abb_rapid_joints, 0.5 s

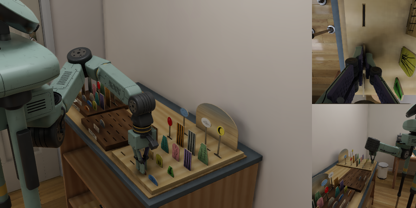R joints -42 107 85 139 75 80 3, 501 -154 49, 0 0 -100, 99 -16 0, 3. Torso joints 618. Base. Camera -196 -957 784, 62 66 -42, 73 -68 1
MoveAbsJ [-42.1,107.2,85.0,138.6,74.9,80.4,3.5], vmax, fine, tool0;
g_MoveTo 2.8;
Set_torso [617.9];
Set_base [0.0,0.0,0.0];

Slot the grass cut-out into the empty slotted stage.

MoveAbsJ [-42.7,108.2,81.8,137.9,71.8,81.9,4.2], vmax, fine, tool0;
g_MoveTo 0.0;
